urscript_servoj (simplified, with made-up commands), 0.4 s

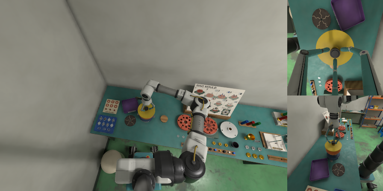R joints 75 30 -87 95 -104 87 -74, 479 -32 195, 0 0 -100, 76 -65 0, 44, tips 0 -29 200, 25 14 200, -24 14 199. Torso joints 489. Base. Camera 44 -7 1227, 48 0 -88, -1 -100 0
servoj([1.3007, 0.5152, -1.5140, 1.6544, -1.8205, 1.5182, -1.2893])
rq_move(191)
set_thumb([0.000, -0.029, 0.200])
set_index([0.025, 0.014, 0.200])
set_middle([-0.024, 0.014, 0.199])
set_torso([0.489])
set_base([0.000, 0.000, 0.0000])

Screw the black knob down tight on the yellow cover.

servoj([1.3492, 0.5172, -1.5806, 1.6547, -1.7817, 1.4677, -2.2966])
set_thumb([0.000, -0.028, 0.200])
set_index([0.025, 0.015, 0.200])
set_middle([-0.024, 0.013, 0.199])
